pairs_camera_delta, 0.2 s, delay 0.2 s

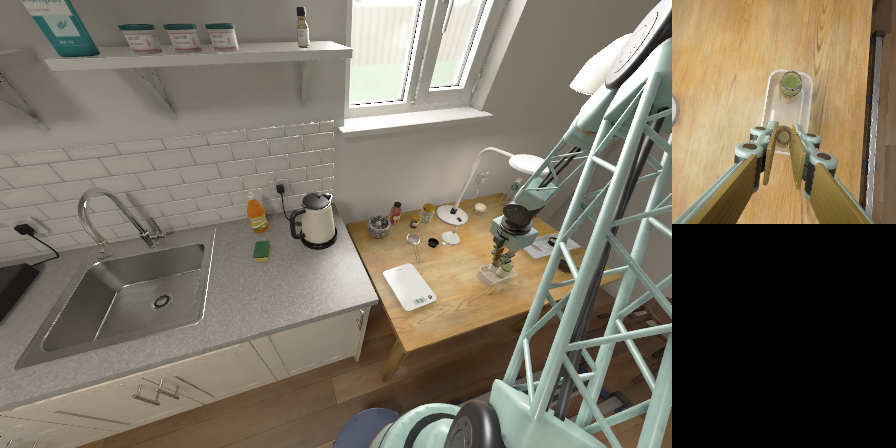R 719 154 983, 30 62 72, 29 67 -69, 17. Base. Camera 1704, 0 -73 -69

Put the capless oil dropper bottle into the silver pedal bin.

position x=-31 y=-39 z=-38 rotation rx=-0.5 ry=-1.5 rz=-0.6 grip=-17 | base forward=+0 left=+0 turn_left=+0.0
